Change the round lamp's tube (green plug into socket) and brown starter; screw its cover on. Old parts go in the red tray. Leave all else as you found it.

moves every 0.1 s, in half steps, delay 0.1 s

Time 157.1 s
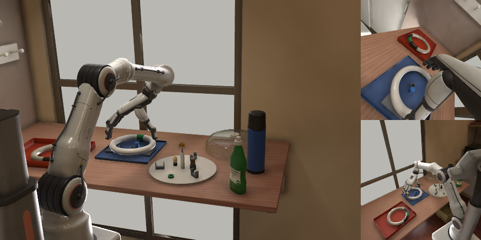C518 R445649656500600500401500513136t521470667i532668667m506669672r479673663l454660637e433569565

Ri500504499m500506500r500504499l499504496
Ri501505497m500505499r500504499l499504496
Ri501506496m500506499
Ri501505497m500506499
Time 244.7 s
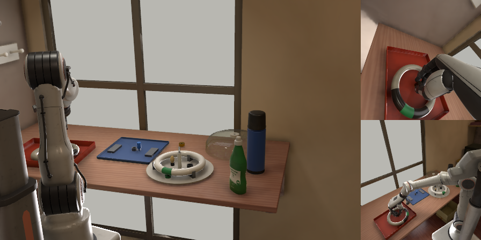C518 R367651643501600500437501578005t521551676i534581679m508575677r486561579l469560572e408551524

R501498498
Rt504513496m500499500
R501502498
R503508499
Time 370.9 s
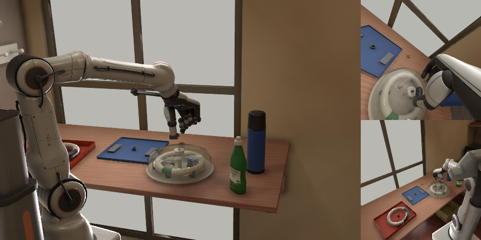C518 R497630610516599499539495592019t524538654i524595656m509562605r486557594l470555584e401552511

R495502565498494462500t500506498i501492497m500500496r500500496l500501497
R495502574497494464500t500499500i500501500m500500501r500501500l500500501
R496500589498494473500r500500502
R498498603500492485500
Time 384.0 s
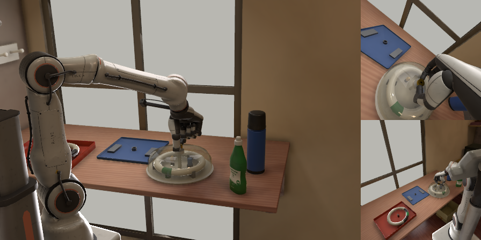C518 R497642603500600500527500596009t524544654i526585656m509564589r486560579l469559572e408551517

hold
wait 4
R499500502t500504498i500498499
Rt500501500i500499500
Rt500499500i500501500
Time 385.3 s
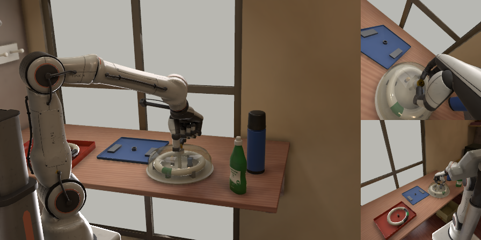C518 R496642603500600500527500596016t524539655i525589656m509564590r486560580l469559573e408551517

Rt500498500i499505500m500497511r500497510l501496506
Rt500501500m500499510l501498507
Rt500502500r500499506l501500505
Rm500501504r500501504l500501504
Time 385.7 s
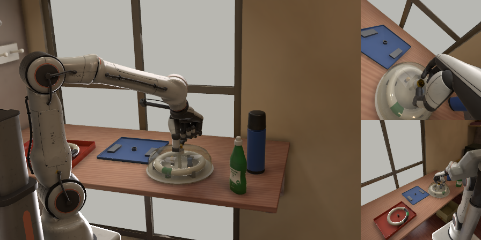C518 R496642603500600500527500596018t524538655i524594656m509561603r486557590l469555581e408551517

Rr500500503l501500503
Rr500500503
Rl501500502
R498484499l500500501
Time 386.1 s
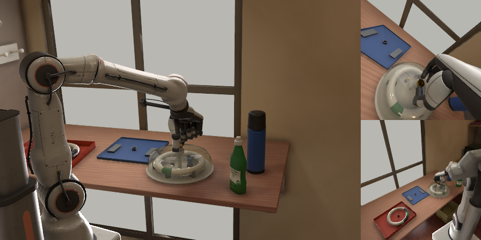C518 R496642603500600500527500596018t524539655i524594656m509562605r486557594l470556584e408551517

R496444500
R494426500
R496454500
R498488499
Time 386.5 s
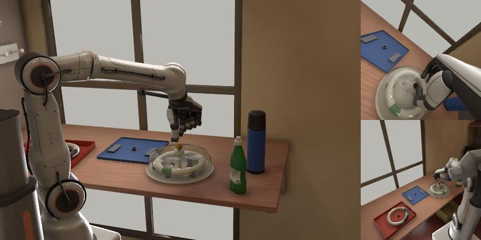C518 R495631603500600500527500596018t524539655i524594656m509562605r486557594l469555585e405551515

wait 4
R500500500
hold
hold
hold
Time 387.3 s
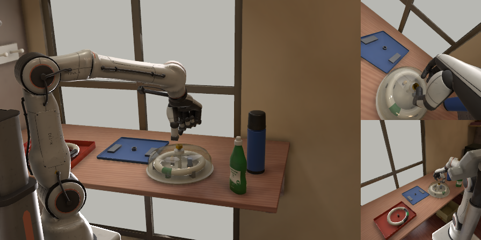C518 R495631603500600500527500596018t524539655i524594656m509562605r486557594l469555585e405551516

Rt500498504i500504506m499500504
Rt500486515i498518517m498503525
Rt500468521i504537521m497530557
Rt501453515i505544512m498561562
Rt499461505i506529503m500574543
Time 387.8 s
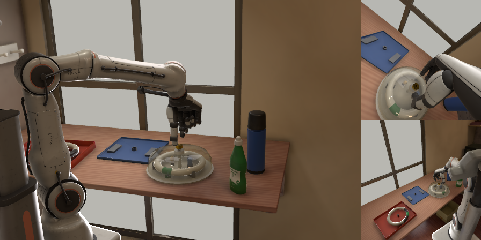C518 R495631603500600500527500596085t524506677i527634678m506591663r486557594l469555585e405551516

Rt497479499i507514499m503557515
Rt497493498i505505499m503530502
hold
R500500500500498500500t500503501i501496501m500499500
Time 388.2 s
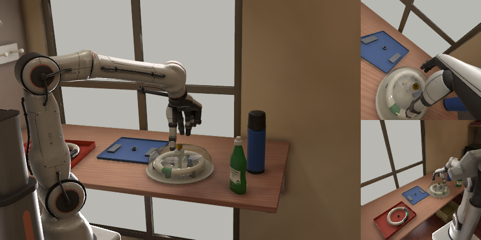C518 R495631603500600500527500596136t521485675i533648677m509648678r486557594l469555585e405551516

R500498500500486500500t500508501i501490501m500491500
R501498498500474500500t500513501i500485501m500488500
R503498499502466501500t500513501i500488500m500489500
R502500501502464501500t500511500i500489500m500488500
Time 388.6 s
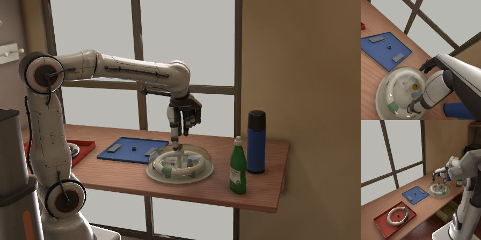C518 R496631603501600500511500599115t522498677i533633678m509636678r486557594l469555585e409551518

R503500499499464502500t500512500i500489500m500488500
R501500498499464502500t500511500i500489500m500488500
R502498501501464503500t500511500i500489500m500488500
R502498501501464503500t500510500i500489500m500488500
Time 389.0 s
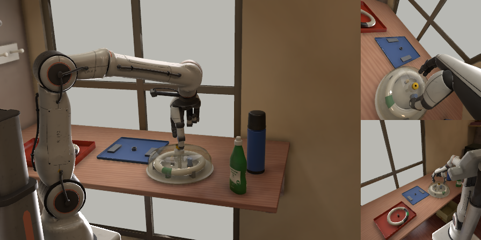C518 R496631603500600500483500599087t521512677i534619678m509621678r486557594l469555585e417552522

R503500499499466502500t500509500i500488500m500488500
R501500498499466502500t500510500i500488500m500488500
R501498498499464502500t500510500i500488500m500488500
R501498498500464500500t500510500i500487500m500487500
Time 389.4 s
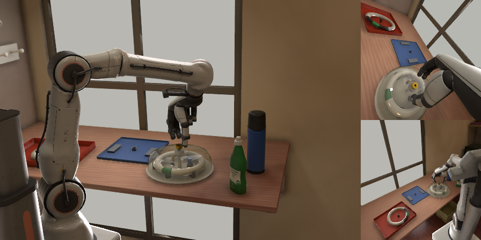C518 R496631603500600500457500590059t521524677i534603678m509605678r486557594l469555585e425553527

R501500498499466502500t500510500i500494500m500488500
R500500500499466502500t500510500i500494500m500494500
R502498501499464502500t500501500i500498500m500499500
R503498499499464502500t500503499i500495499m500497499r500500499l501500499
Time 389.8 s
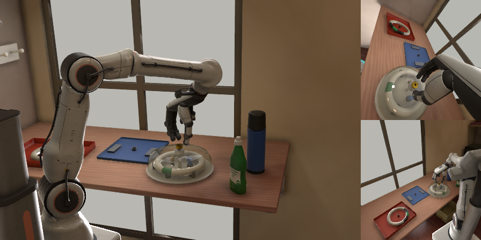C518 R497631603501600501434500575039t522535677i534594678m509595678r486557594l469555585e432555531

R501500498499466502500t500504500i500499500m500499500r500500499l501500500
R500500500499466502500m500499500r500500501
R500498500499476502500t500504500r500500501
hold
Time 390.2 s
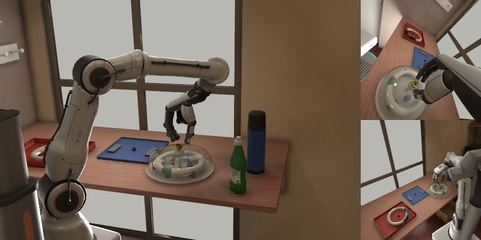C518 R497631603500600501419499558033t522538677i534593678m509593678r486557594l470555585e439558535

hold
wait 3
R497498497
hold
hold
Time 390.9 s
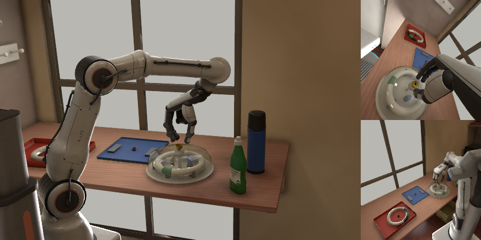C518 R497631603499600500418499558032t522539677i534593678m509593678r486557594l470555585e439558536

hold
R493516497499500497500
R488530497
R490530498
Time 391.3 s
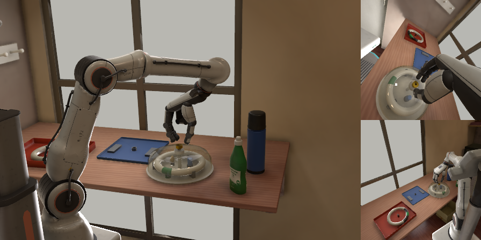C518 R496633602500600500419501558032t522539677i534593678m509593678r486557594l470555585e438558535

R494520500
R498510499
hold
hold
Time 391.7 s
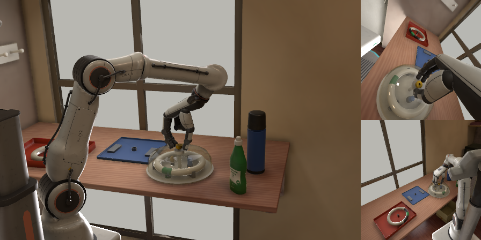C518 R495637602500600500418501558032t522539677i534593678m509593678r486557594l470555585e438558535

hold
Rt500504500i500494500m500495500
hold
Rt500504500i500494500m500495500
Rt500504500i500494500m500495500
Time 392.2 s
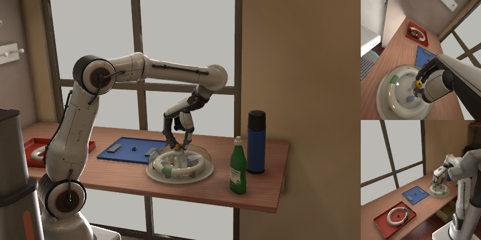C518 R495637602501600500418501558023t522543677i534587678m509588678r486557594l470555585e438558535

Rt499504500i500494500m500495500
Rt499504500i500493500m500495500
Rt500499500i500499499m500494500
Rt500504499i499496498m500498499r500500499
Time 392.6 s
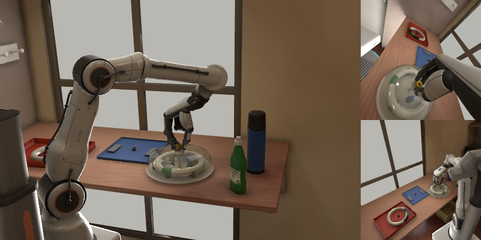C518 R495637603500600500419500558017t521545677i534583679m509583679r486557594l470555585e438558535

Rt501510497i499494497m500497497r500501496l500501497
Rt501516495i498491497m500495496r500500496l501500496
Rt501511497i499493498m500496498r500500496l501501496
Rr500500496l501501496
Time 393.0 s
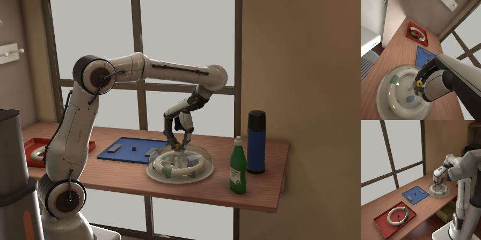C518 R495637602501600500418501558015t522547676i534583678m509583677r486557590l470556581e438558535

Rr500500496
Rr500501496l500501497
Rr500501496l500501497
R499498497500522500500t501511497i498492498m499495498r500501496l500501497
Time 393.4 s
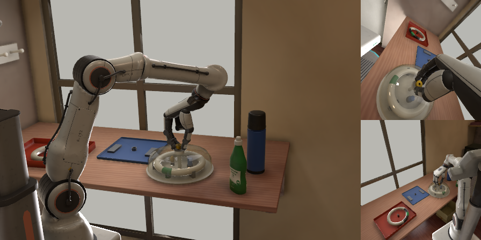C518 R495637602500600500419501558016t522546676i534583678m509583678r486558585l470558577e438558535

R499500497500560500500t501512497r499501496l500501497
R497500497501586498500t501513497m500494498r499501497l500501497
R497500497502594496500t502515496i498491497m500494497r499501497
R499502497502590496500t503517495i498490497m500492497r500502498
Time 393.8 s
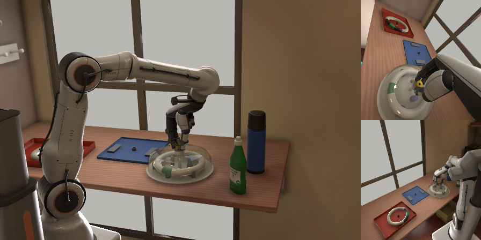C518 R495637602500600499461501592015t521546676i534582678m509583678r486559581l469559573e424553526

R499502497502582496500
R497502497500578496500r500502499
R497502497500570496500
R497502497502560496500
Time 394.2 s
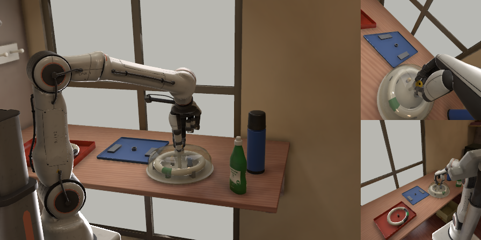C518 R495637602500600499518501598015t521547676i534582679m509583678r486561579l469559572e408551518

R497504497500554496500
R497504497499552497500
R497504497499550497500
R499504497499548497500
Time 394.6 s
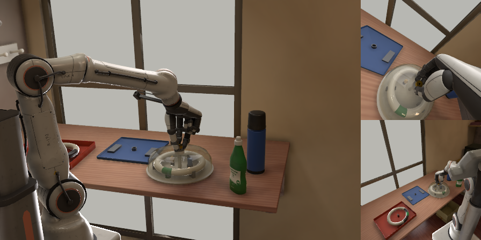C518 R495637602500600500554500584015t521547676i534583679m509583678r486561579l469559572e400552512

R499504497496546498500
R499504497496544498500
R497506497499544497500
R497506497499546497500
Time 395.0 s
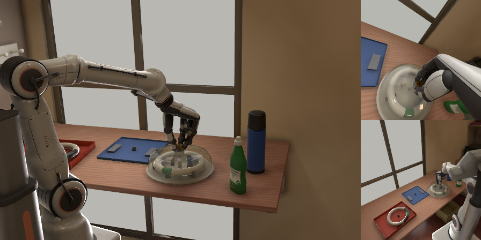C518 R495637602500600501579499561015t522547676i534583679m509583678r486561579l469559572e398552508

R499504497496548498500
R499504497496548498500
R500504496496548498500
R500504496498560499500
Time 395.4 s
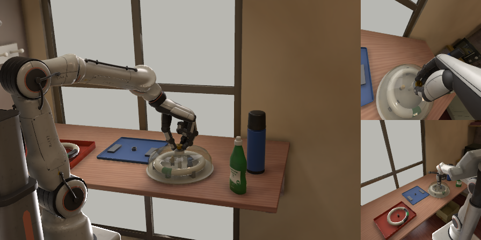C518 R495637602501600501596499530015t522547676i535583679m509583678r486561579l469559572e401552508

R501504498498574499500
R501502498496582498500
R501502498496592500500
R501502498496598500500
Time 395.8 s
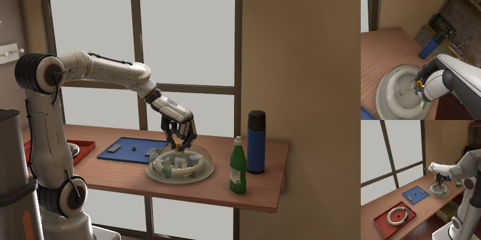C518 R495637602501600501595500470015t523547676i534583679m509582678r486561579l469559572e410551520

R501502498496600500500
R501500498496602500500
R503500499497602501500
R503502499497582501500
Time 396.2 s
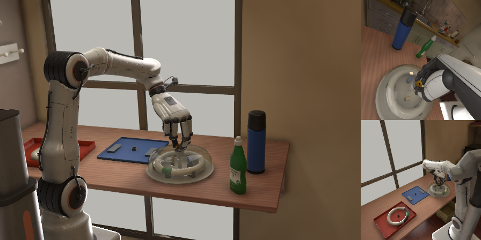C518 R495637603501600501549500413015t522546676i534582679m509582678r486561579l469559572e422555541

R501500498497544501500
R501500498
hold
Rt502512497i498493497m500496498
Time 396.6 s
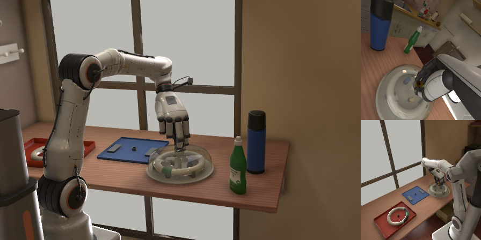C518 R495637603501600499531499405015t521546676i534582678m509583678r486561579l469559572e426557546

Rt501507498i499496498m500498499
Rt500501500i500499500m500499500
R499498497500498500500t500499500i500501500m500501500
R498498499t500499500i500501500m500502500
R497498501500480500500t500499500i500502500m500502500
R500498500500442500500t500498500i500503500m500503500
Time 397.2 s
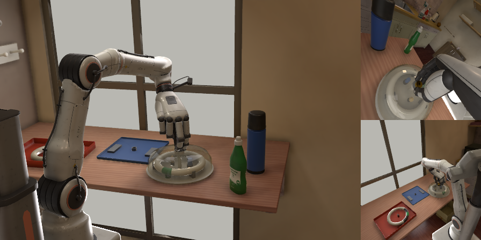C518 R495637603500600499534499406019t521544677i534584679m509584678r486561579l469559572e425557545

R499496497502414501500t500493500i500511500m500509500r500499502l500499502
R497498497502402501500t500495500i499509500m500510500r500497509l500499505
R497498497502400501500t500498500m500506500r500499507l501496506
R499498497502400501500t500501500i500500499m500501500r500499504l501498507
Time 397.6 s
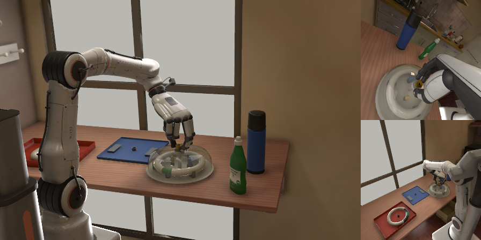C518 R494638603500600499583500444034t521538677i534594679m509594678r486558585l469558576e414552526

R499498497502402501500r500500503l500500504
R497498497502408501500l500501504
R497498497504418500500r500500503
R499496497504432500500r500500503l501499503
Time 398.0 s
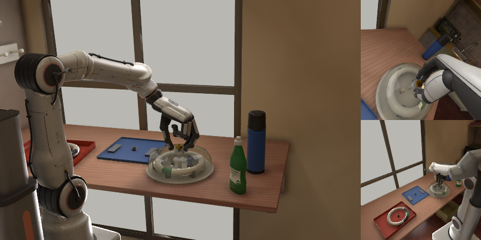C518 R494638602499600498599501512032t521540677i534593678m509594678r486558589l469557582e404552510

R501496498504444500500r500500503l501499501
R500498500504452500500l501499501
R501498498504454502500r500499502
R501498498502456501500
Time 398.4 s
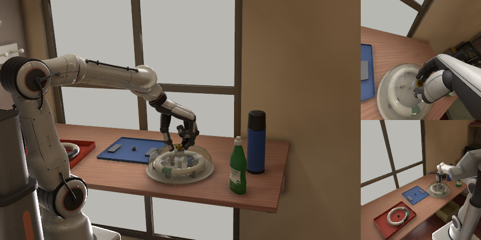C518 R494637602500600499586500552032t521540677i534593678m509594678r486558592l470555584e399552508

R503498499502456501500
R500498500502456501500
R500498500504456502500
R501498498504454502500
